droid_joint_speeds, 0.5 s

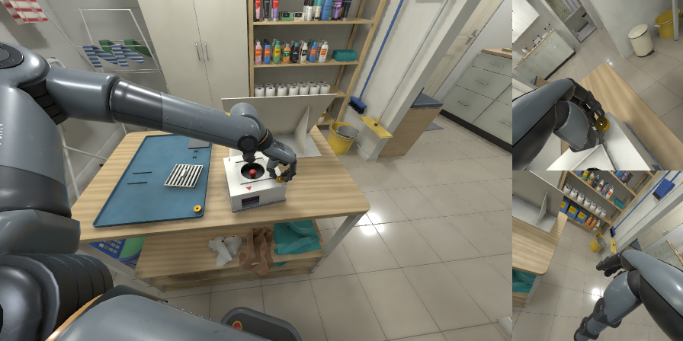R joints 7 81 52 104 -94 112 -172, 382 -418 371, 1 0 -100, 100 1 1, 96, tips 17 -13 122, 29 106 123, 6 107 125, -18 107 121. L joints 104 70 -103 124 104 -31 -2, 508 38 108, 0 -1 -100, -35 94 -1, 15, tips 10 -30 123, 25 -65 125, 6 -57 123, -14 -43 56. Torso joints 595. Base. Head 15 45. Camera 131 21 512, 68 18 -71, 25 -97 0

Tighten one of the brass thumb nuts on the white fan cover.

[0.00, 0.01, -0.02, -0.01, 0.00, -0.01, 0.00, 0.00, 0.000, 0.000, 0.000, 0.000, 0.000, 0.000, 0.000, 0.000, 0.000, 0.000, 0.000, 0.000, -0.22, 0.04, 0.05, 0.27, -1.54, -0.41, 2.16, 0.68, 0.012, 0.012, 0.004, 0.001, -0.005, 0.000, 0.000, -0.028, 0.004, 0.000, 0.007, 0.017, -0.001, 0.000, 0.000, 0.000, 0.00, 0.00]
